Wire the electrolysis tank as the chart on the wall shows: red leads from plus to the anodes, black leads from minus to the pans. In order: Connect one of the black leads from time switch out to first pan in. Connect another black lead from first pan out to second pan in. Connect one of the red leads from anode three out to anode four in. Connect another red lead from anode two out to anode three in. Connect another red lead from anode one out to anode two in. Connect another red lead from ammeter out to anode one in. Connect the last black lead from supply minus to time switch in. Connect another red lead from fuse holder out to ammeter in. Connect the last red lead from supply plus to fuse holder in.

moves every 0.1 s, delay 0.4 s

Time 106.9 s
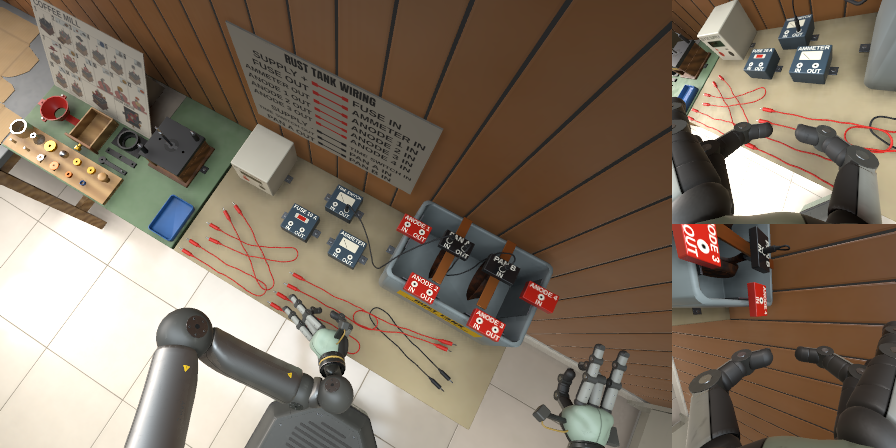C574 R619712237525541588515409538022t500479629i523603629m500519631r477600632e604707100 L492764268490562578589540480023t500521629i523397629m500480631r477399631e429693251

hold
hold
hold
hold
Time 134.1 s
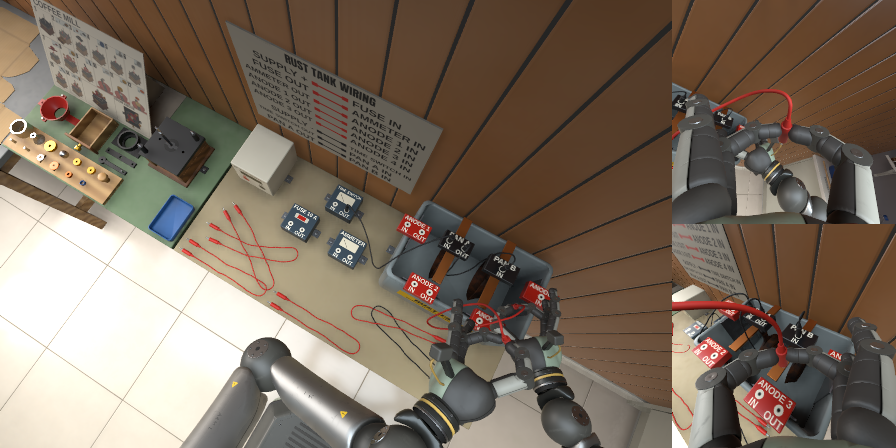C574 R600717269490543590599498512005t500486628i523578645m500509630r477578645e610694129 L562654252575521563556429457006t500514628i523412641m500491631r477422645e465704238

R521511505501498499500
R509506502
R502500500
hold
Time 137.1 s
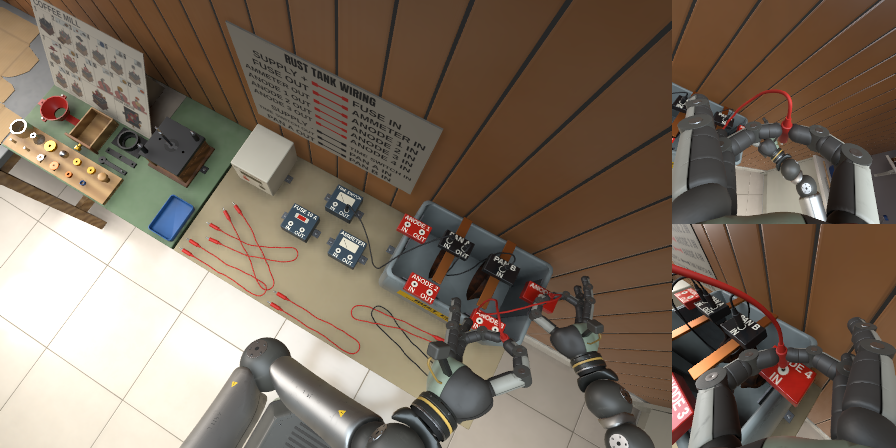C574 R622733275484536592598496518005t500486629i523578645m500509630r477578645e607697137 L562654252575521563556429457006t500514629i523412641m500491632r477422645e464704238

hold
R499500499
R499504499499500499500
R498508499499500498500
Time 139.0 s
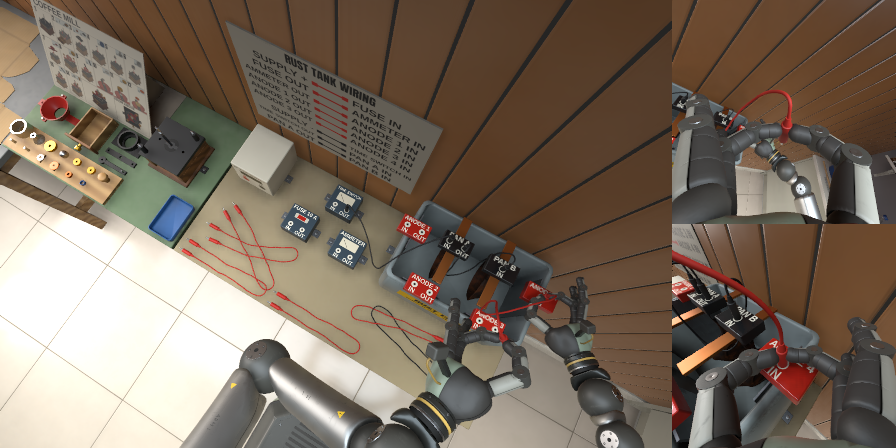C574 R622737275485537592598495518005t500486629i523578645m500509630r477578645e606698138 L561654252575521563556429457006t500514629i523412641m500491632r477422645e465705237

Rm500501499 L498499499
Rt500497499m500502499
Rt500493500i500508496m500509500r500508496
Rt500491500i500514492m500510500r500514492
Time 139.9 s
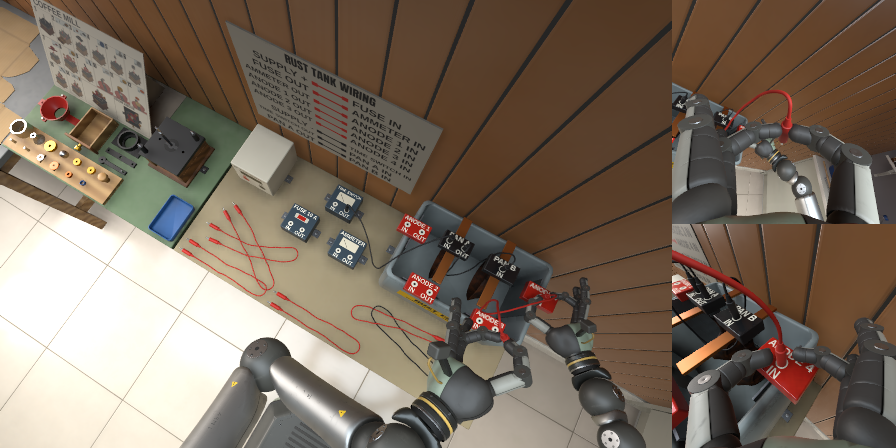C574 R622737275485537592598495518024t500477629i523588640m500519630r477589639e606697138 L562654252575521563556429457006t500514629i523412641m500491632r477422645e464704238

hold
Ri500502498
Ri500502498
L499501499
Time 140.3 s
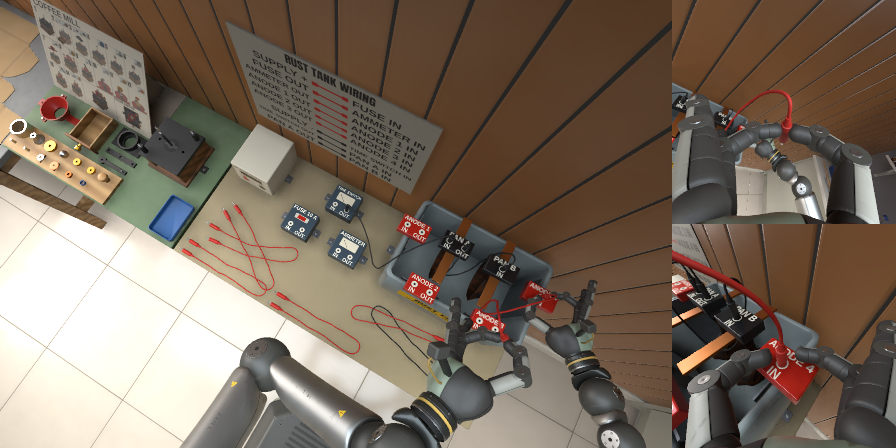C574 R622737275485537592598495518023t500479629i523601630m500519630r477601631e606697138 L561654252575521563556429457006t500514629i523412641m500491632r477422645e464704238

R499497494i500504496 L503508499
R500495487i500504496 L508518500
R502492481i500504496 L513531500
R502488478 L517539500
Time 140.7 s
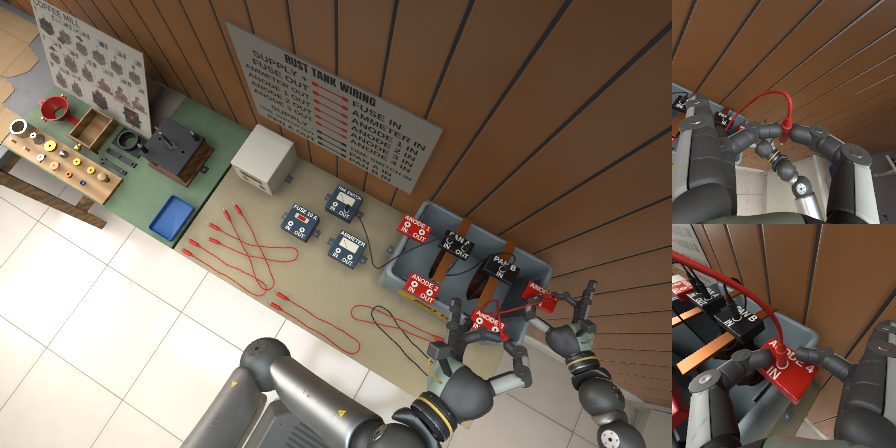C574 R622737275485537592598495518023t500479629i523599632m500519630r477602629e606697138 L562654252575521563556429457006t500514629i523412641m500491632r477422645e464704237

R504481476500500496500 L519543501501500500500
R506476478500499492500 L519542501502501502500
R507478480500498489500 L517539502506502506500t500494496m500511493e495521479
R509483483501498486500 L515536502509503510500e493511492
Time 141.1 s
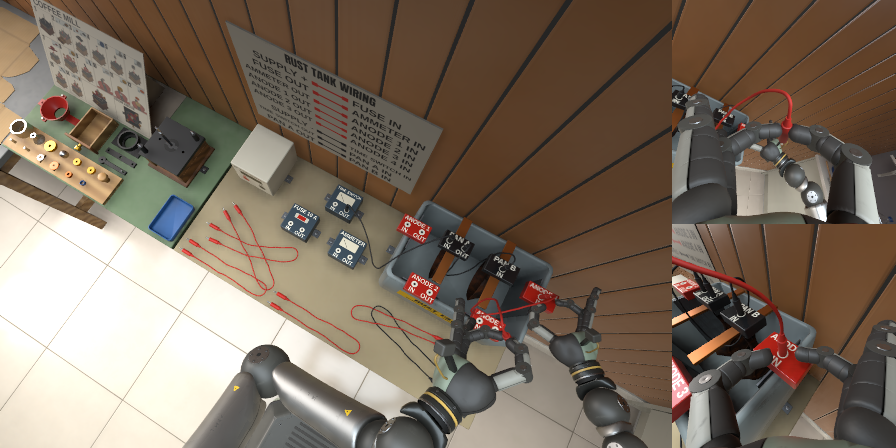C574 R623734268485537592598495518023t500479629i523599633m500519630r477602629e609697130 L568667253575521563556429457006t500514629i523412641m500491632r477422645e464712231

R511488485501498484500 L514535503511504512500t500493496m500513492e494506497
R514490485500498483500i500504496 L514535502511505512500t500495497m500510494e496504498
R516492484500498484500 L514535502511505512500e497501500
R516494485500497484500 L514535502511504512500t500494497m500511493e499500501
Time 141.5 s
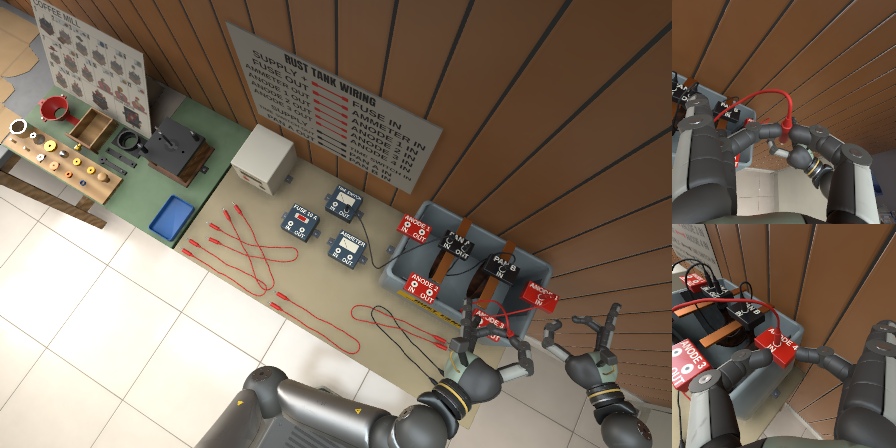C574 R627725259490539592596479520023t500479629i523598633m500519630r477602629e613692120 L576684254574522563561438450006t500514628i523412641m500491632r477422645e462721223

R517495486499497484500 L514535501511505512500t500495497m500510494e501499501
R517495487499498484500i500504496 L514535501511505512500e502498501
R514497489499498487500 L512535502510505512500t500494497m500511493e504497501
R508498493499499491500 L511533502510505512500t500495497m500510494e504497501
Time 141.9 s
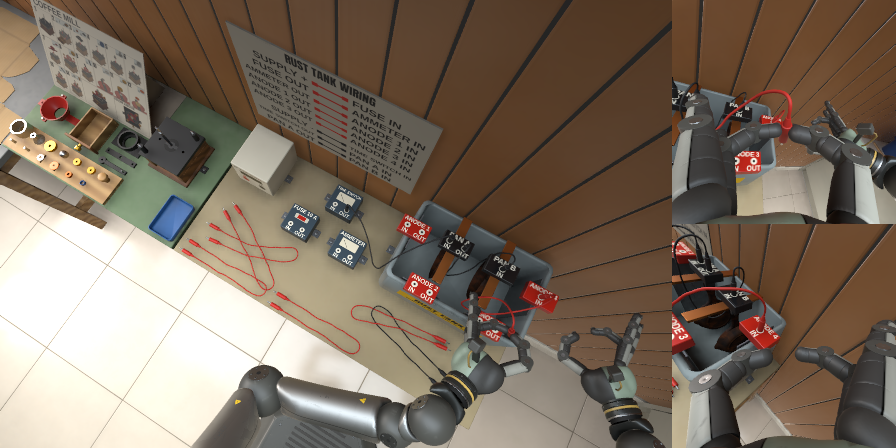C574 R634722253496541591587457523023t500479629i523598633m500519630r477602629e615687114 L583700256574526562567459438006t500514628i523412641m500491632r477422645e460721224

R504498496 L508528501508504510500e504498500
R500499498500500499500i500504496 L504519500506503507500e503499500
L500509500e501499500
L498502500501501501500
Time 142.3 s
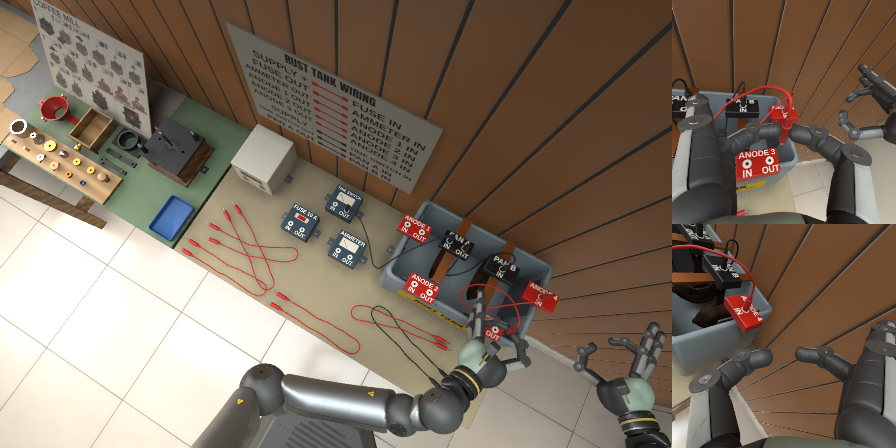C574 R641721248502542591576441526023t500479629i523598633m500519630r477602629e616684111 L590716257573530561568483428006t500514628i523412641m500491632r477422645e461720225

L498499499
Ri500504496
hold
hold
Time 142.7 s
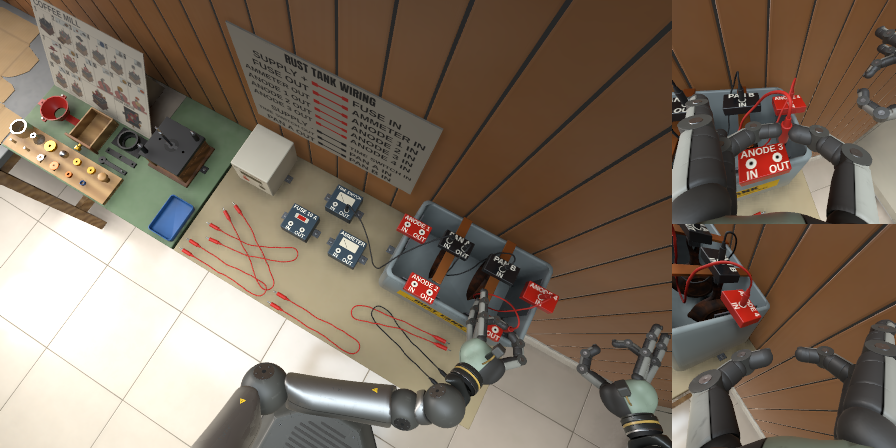C574 R642721248502542591576440526023t500479629i523598633m500519630r477602629e616684110 L591721257573531561566491426006t500514628i523412641m500491632r477422645e461719225

hold
Ri500504496 L499498499
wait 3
L498513500501500501500t500494497i500499499m500512493
Ri500504497 L498526501502500502500t500492495m500515490
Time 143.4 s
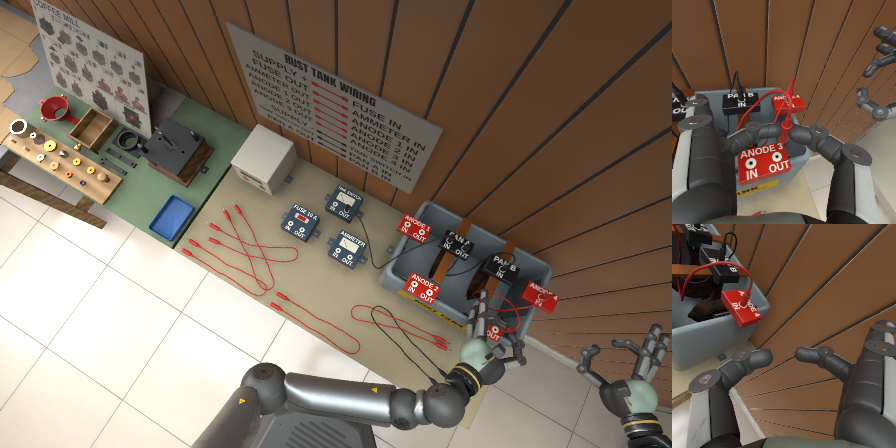C574 R642721248502542591576440526023t500479629i523597634m500519630r477602629e616684110 L591721257573532561566491425006t500514628i523412641m500491632r477422645e462719225

L498523500502500502500
L498512500t500491495m500516490
Ri500504496 L498505499
hold
Ri500504497
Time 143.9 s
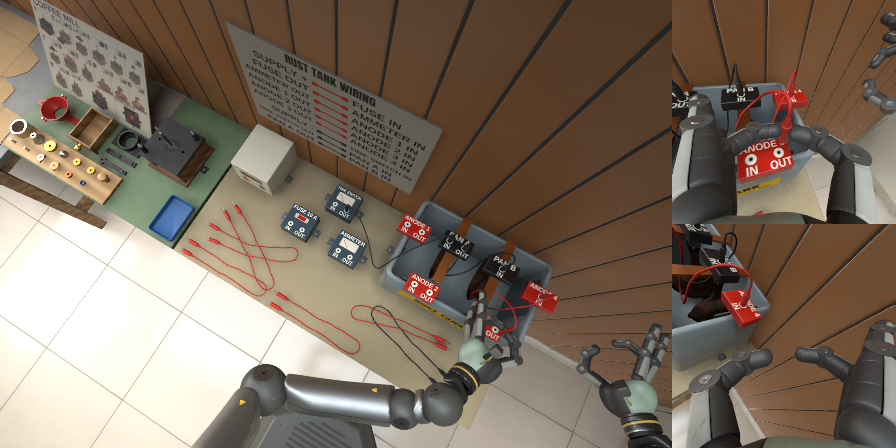C574 R642721248502542591576440526023t500479629i523598634m500519630r477602629e616684110 L591728257572532561566494425005t500514628i523414642m500491632r477422645e461721224

hold
hold
L499500500
L499502500501500499500e501498502
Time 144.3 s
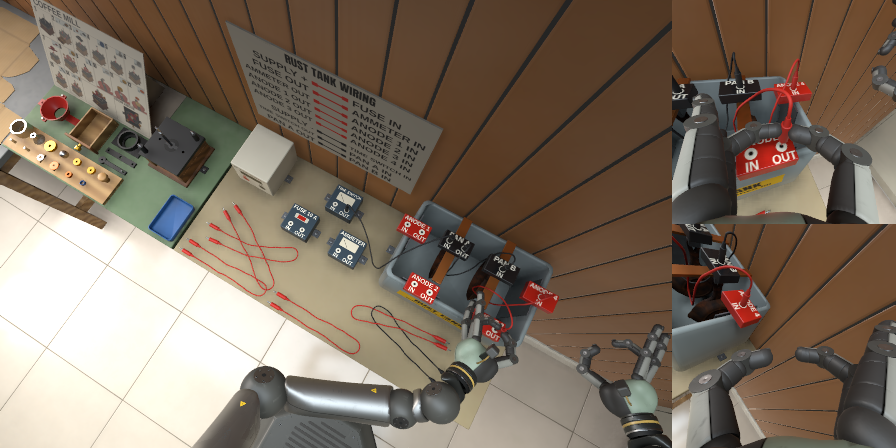C574 R642721248502542591576440526023t500479629i523599632m500519630r477602629e616684110 L591730257572532562566495425005t500514628i523415643m500491632r477422645e461721223

L498505500
L498506500
L498504499
hold
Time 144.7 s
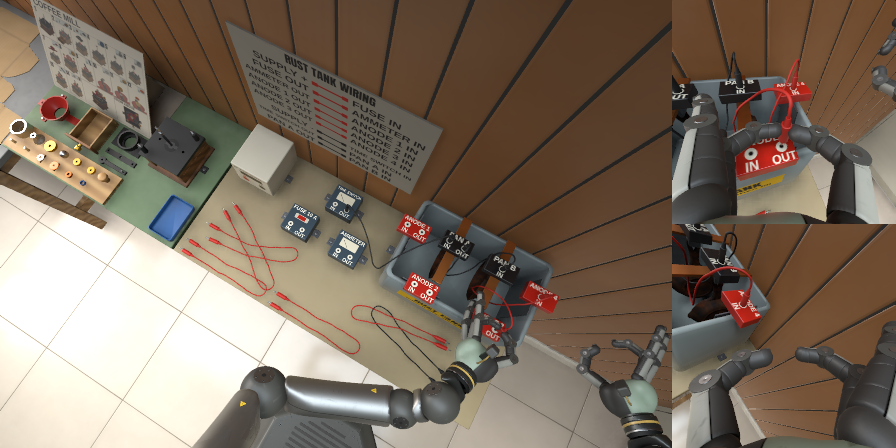C574 R642721248502542591576440526023t500479629i523603629m500519630r477602629e616684110 L591731257572532562566494425005t500514628i523415643m500491632r477422645e461721224

Lt500489493m500519487
Lt500487492m500521485
L498501500t500485490m500525481
L498504500500500499500t500483489m500527478
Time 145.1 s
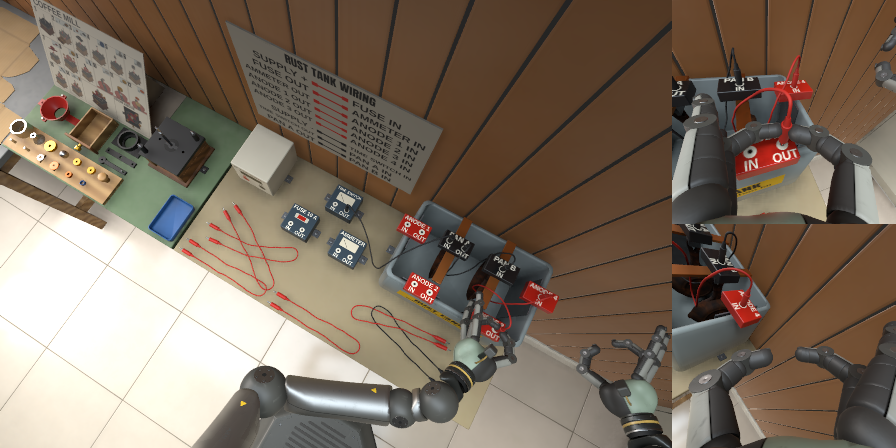C574 R642721248502542591576440526023t500479629i523603629m500519630r477602629e616684110 L591733257572531562566495425005t500514628i523415643m500491632r477422645e461721223

L497506500501500498500t500481487m500529475
L497509500
L498509500
L497511500
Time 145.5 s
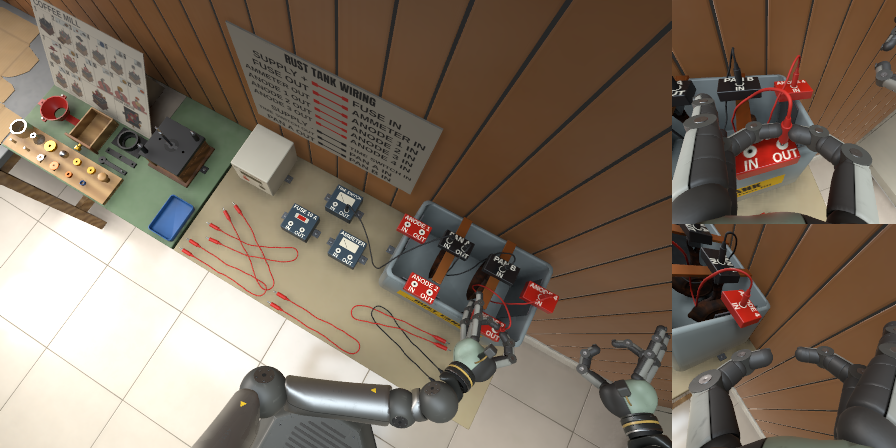C574 R642721248502542591576440526023t500479629i523603629m500519630r477602629e616684110 L591733257572531562566494425005t500514628i523415643m500491632r477422645e461721223

L497512500
hold
hold
L498503500
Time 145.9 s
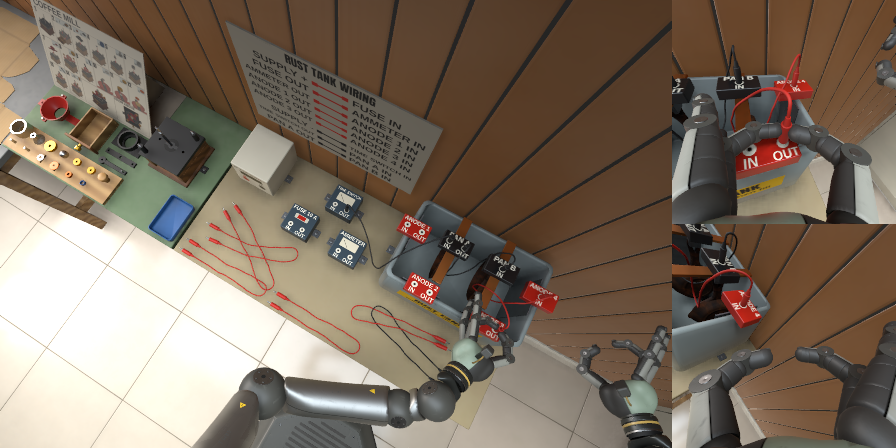C574 R642721248502542591576440526023t500479629i523603629m500519630r477602629e616684110 L591734257573528562566493425005t500513629i523415643m500491632r477422645e460722222

L499499500t500486490i500497498m500524482
Lt500495497i500499499m500509495
Lt500501500i500499500m500501500
Lm500499500
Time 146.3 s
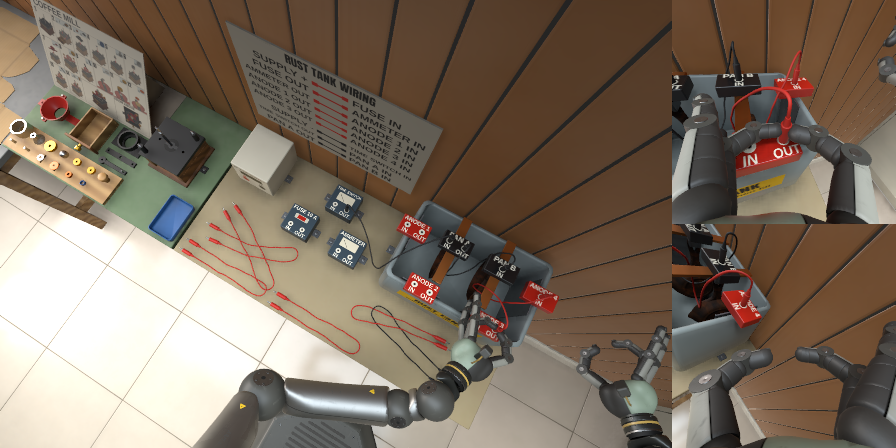C574 R642721248502542591576440526023t500479629i523603629m500519630r477602629e616684111 L591735257573528562566494425005t500513629i523415643m500491632r477422645e460722222

L499499500t500501500i500498499
L499499500t500501500m500499500
Lt500503500i500497498m500497499r500497499
Lt500508501i500493495m500491499r500490495
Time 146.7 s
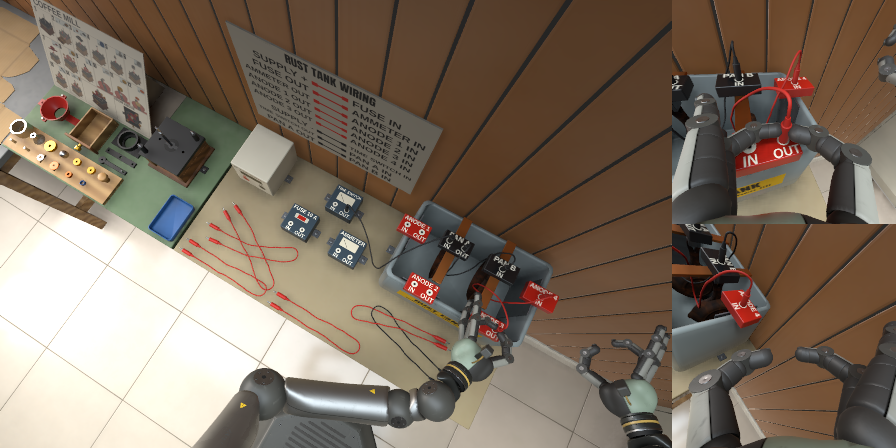C574 R642721248502542591576440526023t500479629i523603629m500519630r477602629e616684110 L591735257573529562566494425006t500514628i523417644m500490632r477422645e460722222

Lt500511501i500490493m500489498r500484491
Lt500507500i500492494m500493499r500482489
Lt500502500i500487490m500498500r500487491
Lt500498500r500490492
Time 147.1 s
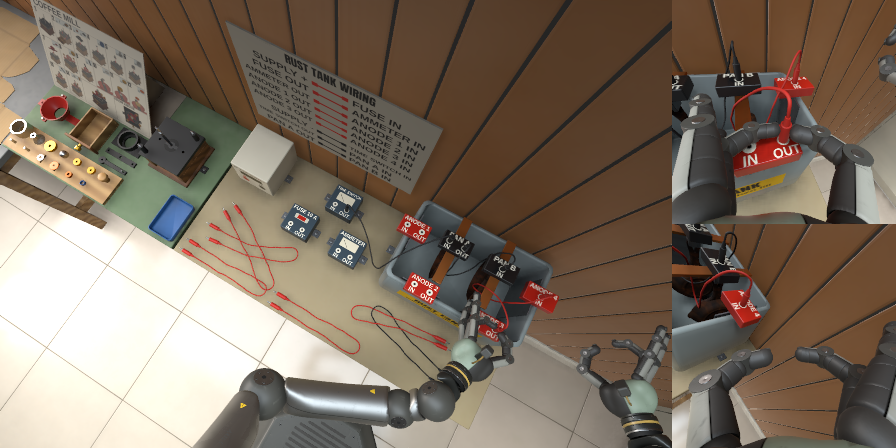C574 R642721248502542591576440526023t500479629i523603629m500519630r477602629e616684110 L591735257573529562566494425013t500517629i523414642m500487631r477419644e460722222

Li500492494
Lr500497498
Li500496497
Li500496496r500496496
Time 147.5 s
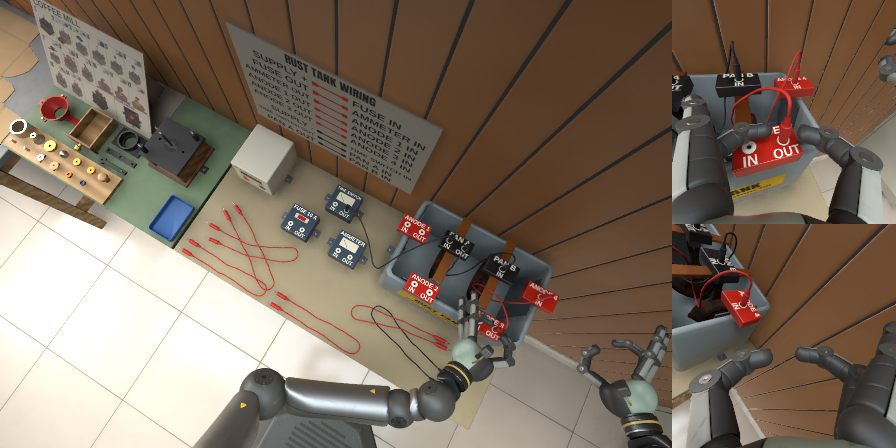C574 R642721248502542591576440526023t500479629i523603629m500519630r477602629e616684110 L591735257573529562566494425025t500523629i523405636m500480631r477403634e460722222

Li500496496
R498498500500500499500 L498499499
R498498500500499496500 L494497496i500498498e498499503
R498499500500498492500 L489496492e494500504
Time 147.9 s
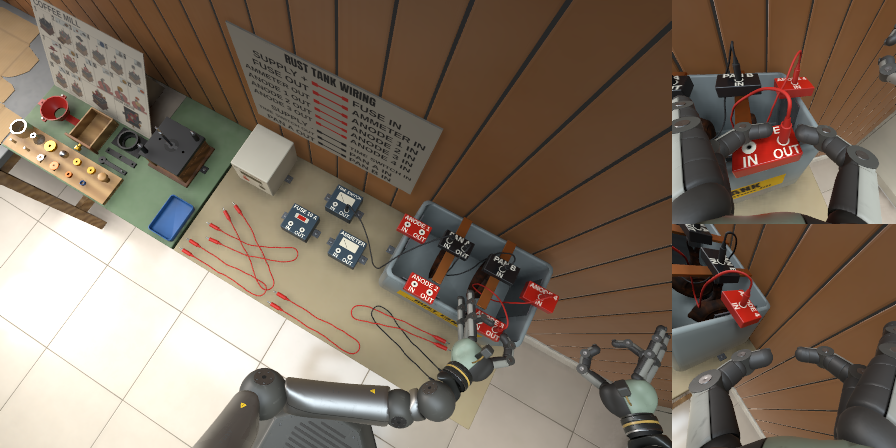C574 R642721248502542591576440526023t500479629i523603629m500519630r477602629e616684110 L591735257573529562566494425023t500521629i523401632m500481631r477400632e460722222

R498499499500498487500 L485492488e492501503
R498498499499498483500 L483487486e491501503
R498498499499498482500 L483479486502501503500i500497498e494496508
R498498500499497482500 L485475488505502508500
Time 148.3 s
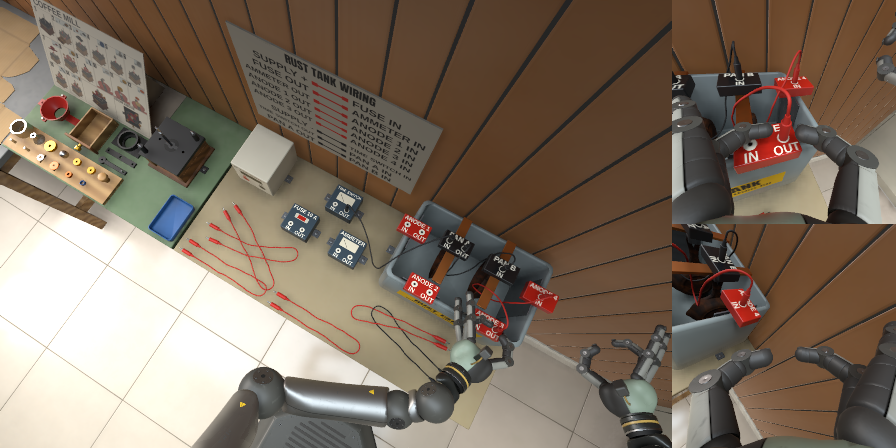C574 R642721248503542591572436527023t500479629i523603629m500519630r477602629e616684110 L589734255573529562566494425023t500521629i523402634m500481631r477398629e459722223

R498499500498497482500 L489476492507503511500i500496497
R498499500498498482500 L492481494508503514500i500496496
R498500499498498482500 L493482495509504515500
R498499499497497482500 L494481496509505515500i500497497
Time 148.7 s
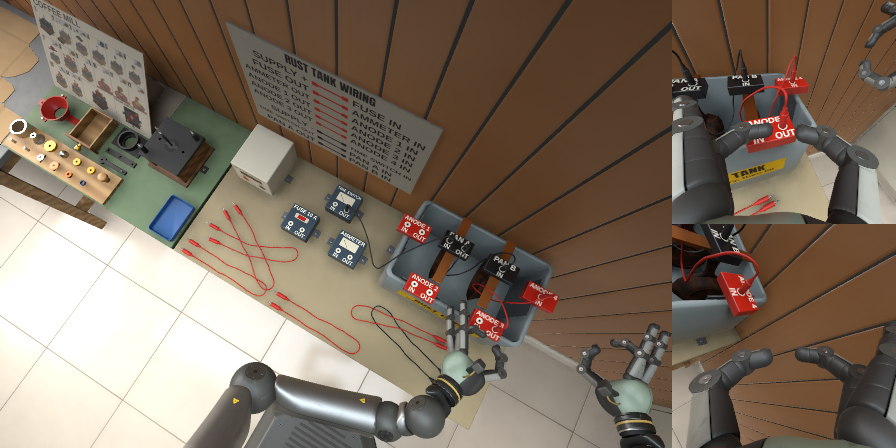C574 R641721248511542590552420531023t500479629i523603629m500519630r477602629e616683109 L583727250572531562565500424023t500521629i523401633m500481631r477398629e455721227

R498499499497497482500 L495481497508505515500
R498498500497498482500 L496481497508505515500
R498499500496498482500e501497504 L497481496508506515500
R498498500496498484500 L497482497507506515500
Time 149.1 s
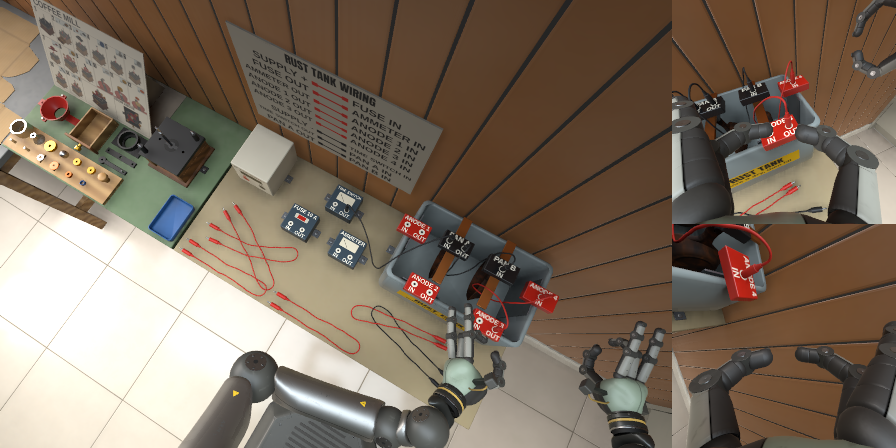C574 R642721248518542589527411536023t500479629i523603629m500519630r477602629e616683108 L580719248568538562558523422023t500521629i523401632m500481631r477398629e457715232

R498498500497498486500 L497481498507507515500
R498499499497499490500 L498481498507507515500
R498499499498499495500 L498484499506506512500
L499489500504504508500
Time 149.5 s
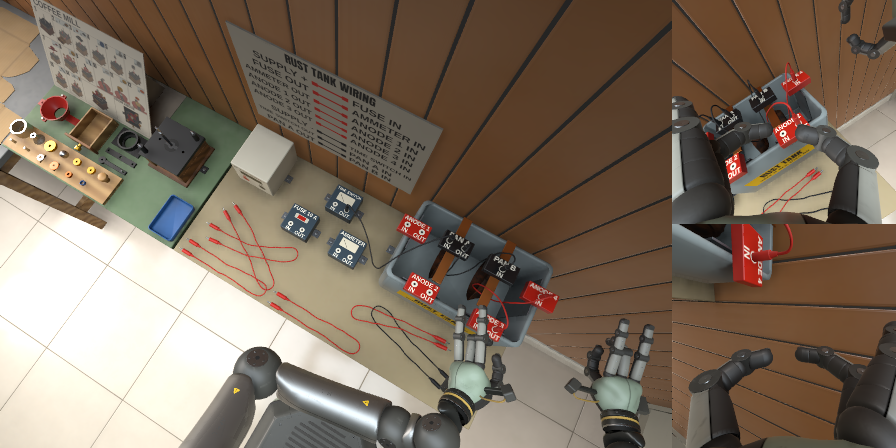C574 R642721248526541588502409541023t500479629i523603629m500519630r477602629e617681109 L579712246564546561543544421023t500521629i523400631m500481631r477398629e460713233

R498499500 L499493499502502504500
hold
L498499500
hold
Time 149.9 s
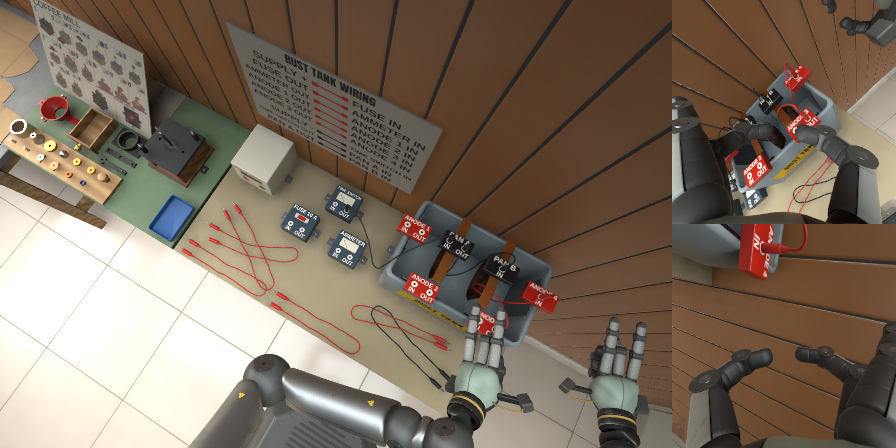C574 R642721248528541587493410544023t500479629i523603629m500519630r477602629e617681109 L579706246560552560527557423023t500521629i523400631m500481631r477398629e465714229

hold
hold
B502502495
B508507482
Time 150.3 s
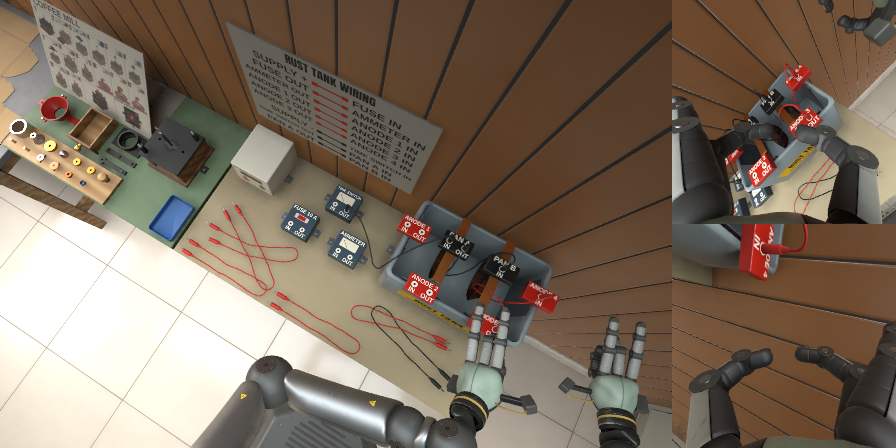C574 R641721248528541587494410544023t500479629i523603629m500519630r477602629e617681109 L579705246560553560526558423023t500521629i523400631m500481631r477398629e465714229

L498499500 B517513464
B525518449
B528520441
B528520441
B525518448
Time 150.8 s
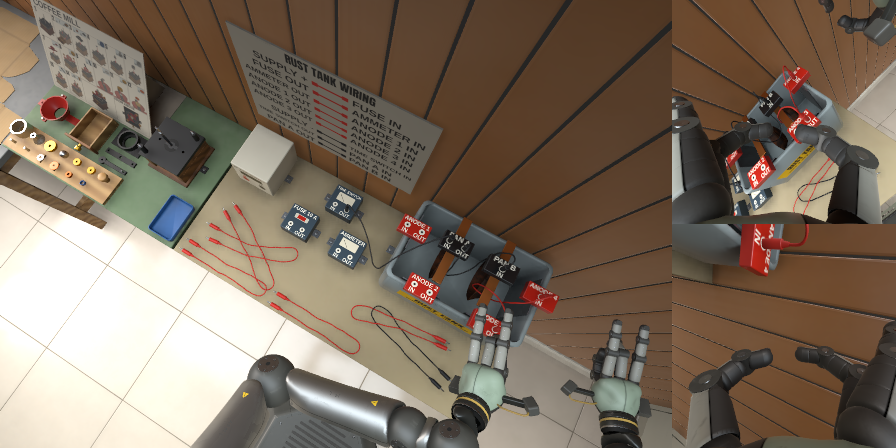C574 R645721244531540586495410544023t500479629i523603629m500519630r477602629e615681106 L583705244562553558524558422023t500521629i523400631m500481631r477398629e470714234

B518513462
B508506482
hold
hold
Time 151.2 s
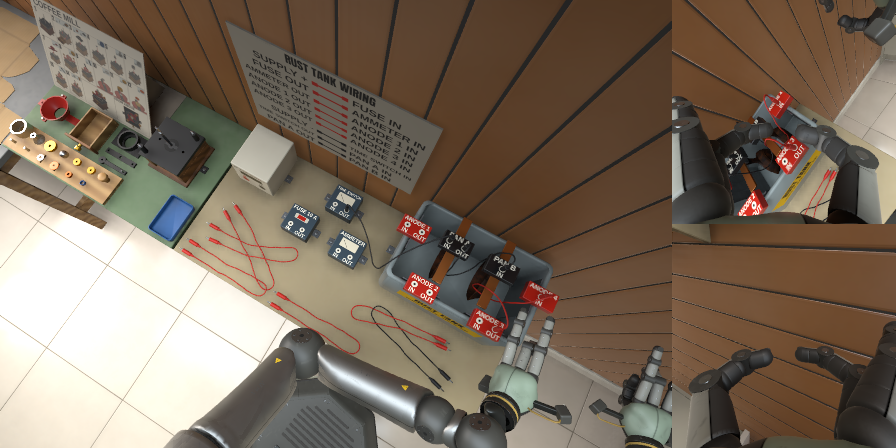C574 R662721229545541579503411545023t500479629i523603629m500519630r477602629e608681097 L600706240571553547510558419023t500521629i523400631m500481631r477398629e487714247

hold
hold
hold
hold
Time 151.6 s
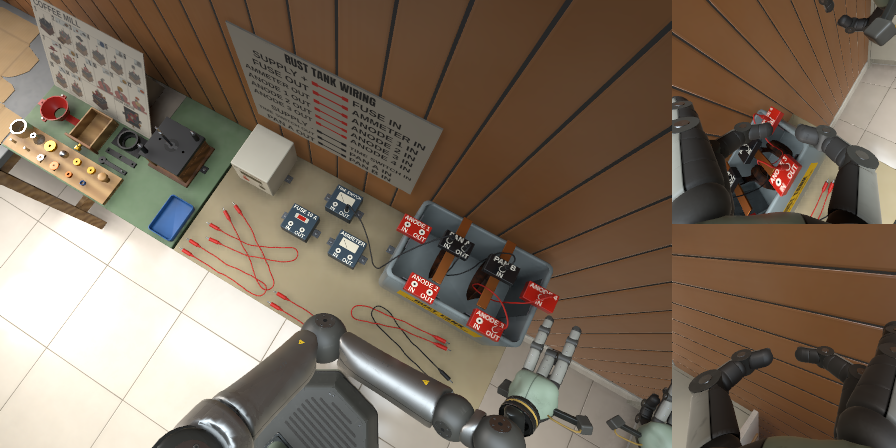C574 R666721223549541577505410544023t500479629i523603629m500519630r477602629e607681094 L605705237573553543506558419023t500521629i523400631m500481631r477398629e491714249

hold
hold
hold
L493504494501501501500
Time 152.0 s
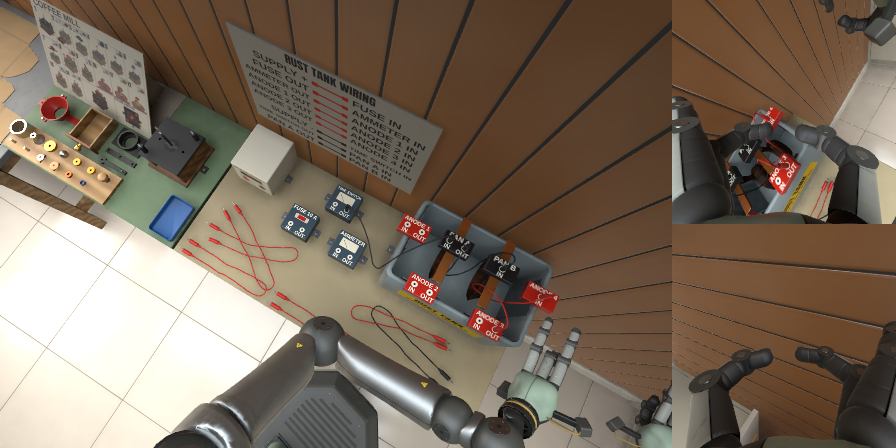C574 R666721223549541577505410544023t500479629i523603629m500519630r477602629e607681095 L605705237573553543506558419023t500521629i523400631m500481631r477398629e491714249

L488509489503502504500
L484513485506505508500
L481516482509507511500
L480519481510509513500
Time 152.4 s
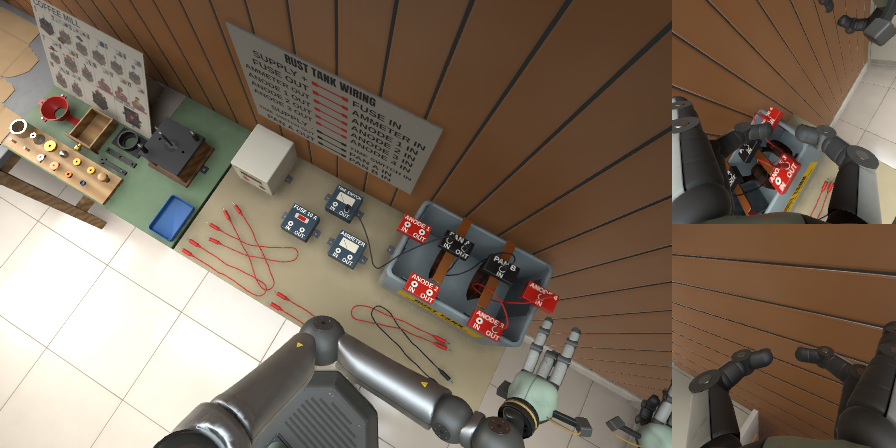C574 R666721223549541577505410544023t500479629i523603629m500519630r477602629e607681095 L605705237573553543506558419023t500521629i523400631m500481631r477398629e490714249

L481519482510509513500
L481521483510509513500
L481522485510510513500
L482523487509510513500
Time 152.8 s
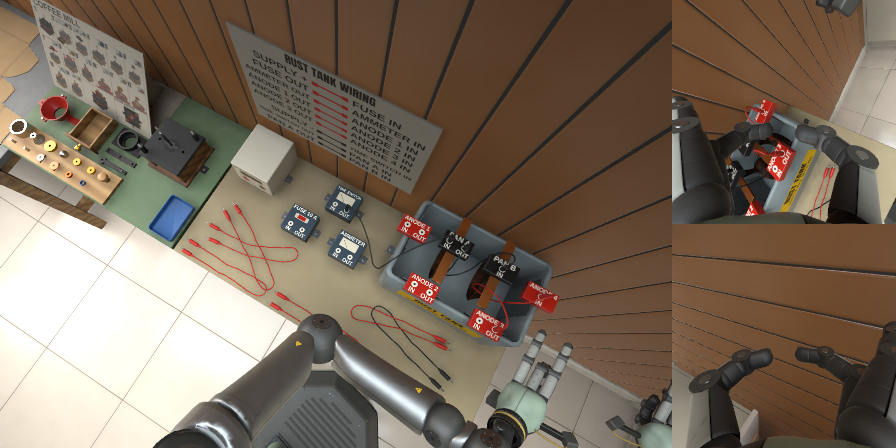C574 R666721223549541577505410544023t500479629i523603629m500519630r477602629e607681095 L598712230570558543492566425023t500521629i523400631m500481631r477398629e489715250

L483524488508510513500
L483525490508510513500
L484526491508510513500
L485529494508511513500
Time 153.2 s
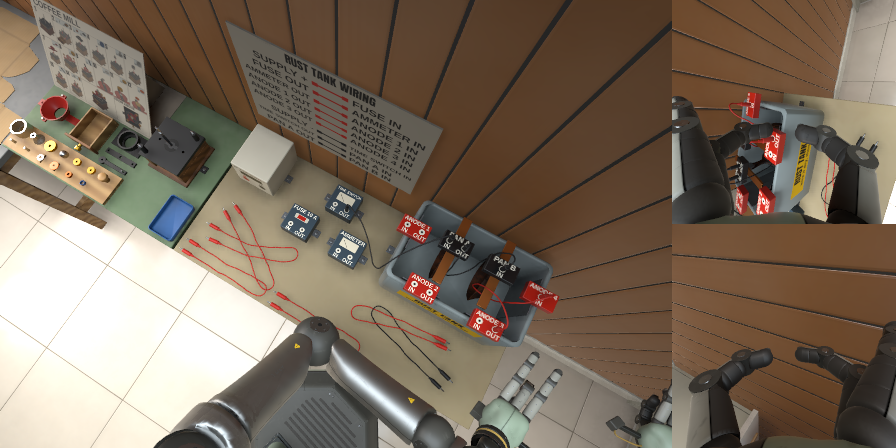C574 R666721223549541577505410544023t500479629i523603629m500519630r477602629e607681095 L591722223564564542468572439023t500521629i523400631m500481631r477398629e486719248

L486529497507511513500
L487530500507512513500
L489528501507512512500
L491529504507512512500
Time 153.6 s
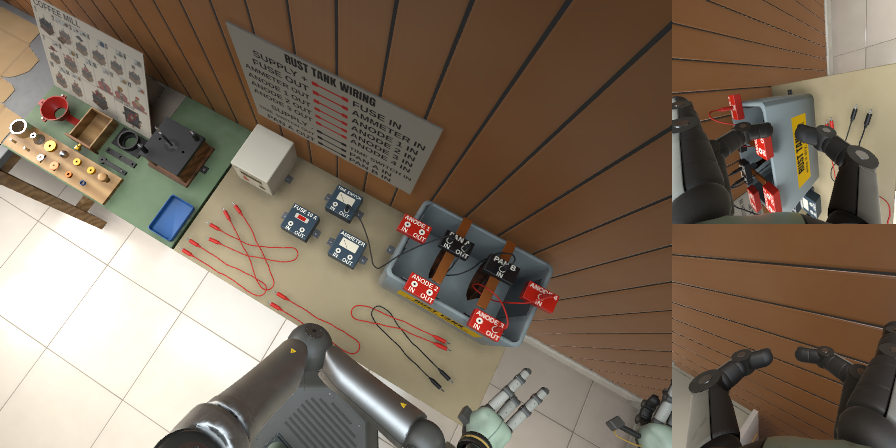C574 R666721223549541577505410544023t500479629i523603629m500519630r477602629e607681095 L584733218557571542445570454023t500521629i523400631m500481631r477398629e482723244

L493530507506512512500
L494530510506512513500
L495529512505512512500
L497528513505513512500
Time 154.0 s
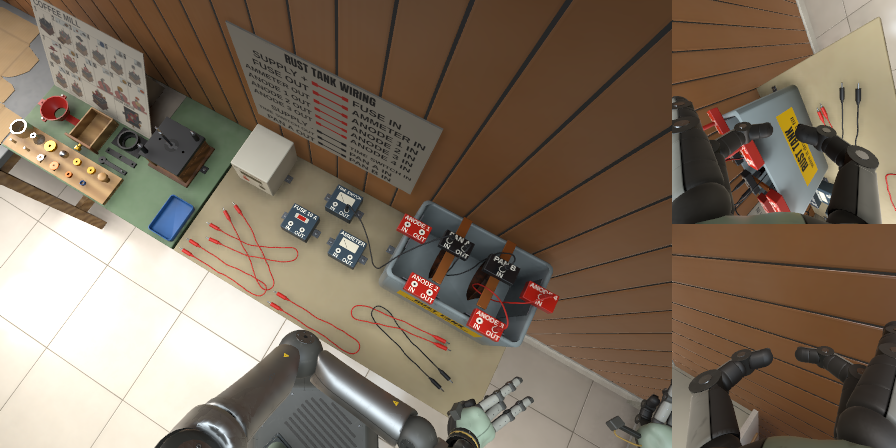C574 R666721223549541577505410544023t500479629i523603629m500519630r477602629e607681095 L579747218550577540426562473023t500521629i523400631m500481631r477398629e477728241

L499528516505513512500
L501526518505514512500
L502526519504514512500
L502525520504514512500
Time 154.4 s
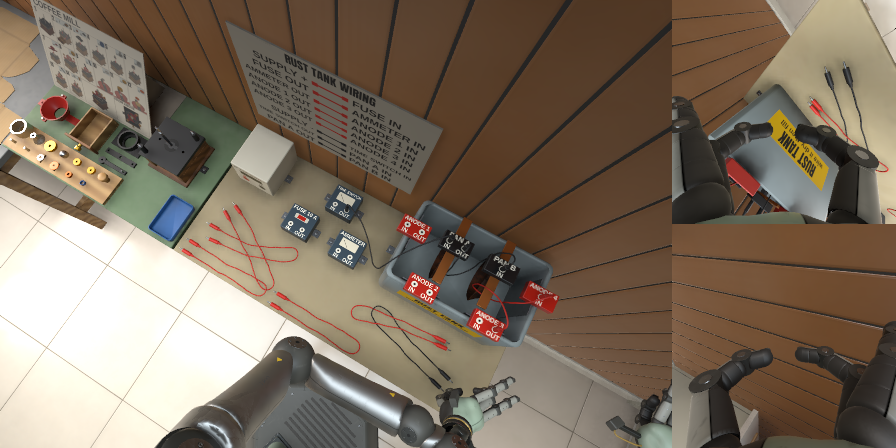C574 R666721223549541577505410544023t500479629i523603629m500519630r477602629e607681095 L577760223542582538413548493023t500521629i523400631m500481631r477398629e473732237

L503523520503513511500
L505522521503513511500
L505521520503513511500
L504517516502512509500
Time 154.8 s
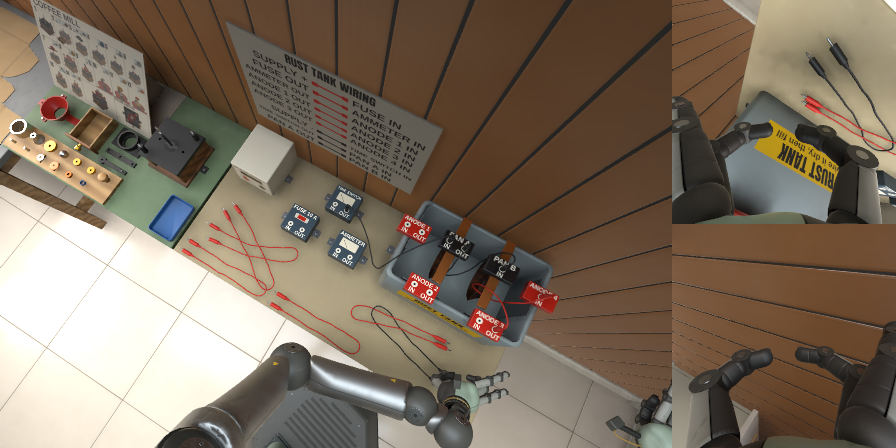C574 R666721223549541577505410544023t500479629i523603629m500519630r477602629e607681095 L578772231534587536406531515023t500521629i523400631m500481631r477398629e473733234

L503513511501508506500
L500506505501504503500
L499501502
hold
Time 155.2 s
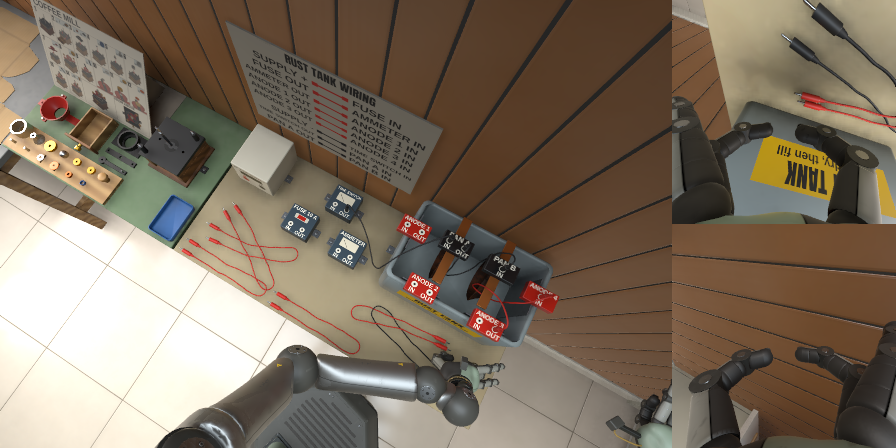C574 R666721223549541577505410544023t500479629i523603629m500519630r477602629e607681095 L580782239526590534407514534023t500521629i523400631m500481631r477398629e478731234

L499499500
L500501500
L503514505
L505526509500498500500
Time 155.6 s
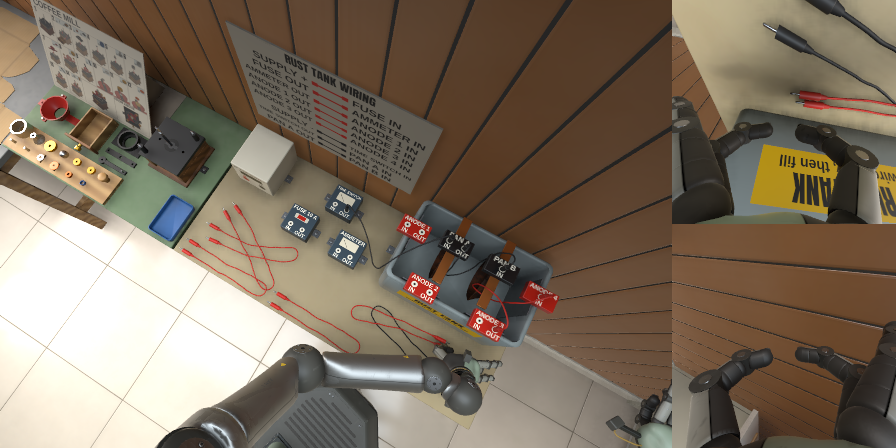C574 R666721223549541577505410544023t500479629i523603629m500519630r477602629e607681095 L581785241524591534409509540023t500521629i523400631m500481631r477398629e479730234

L503527508
L501521504
L498513501
L496507499
